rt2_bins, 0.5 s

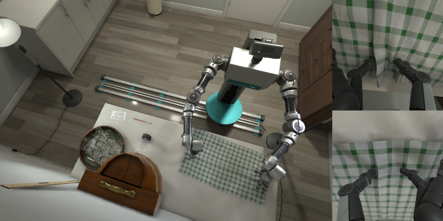R 745 -246 799, 2 0 -100, -100 0 -2, 54, tips 0 -37 145, 23 103 129, 0 35 147, -23 97 134. L 775 277 800, 5 0 -100, -100 0 -5, 30, tips 0 24 145, 23 -102 129, 0 -23 146, -23 -103 129. Base. Camera 1069 -325 2272, -37 -15 -92, -31 95 -3

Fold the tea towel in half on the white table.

0 128 128 129 128 128 128 176 128 135 128 128 128 128 128 122 128 128 128 128 132 129 131 127 123 128 222 128 121 128 128 128 128 128 134 128 128 128 128 128 128 128
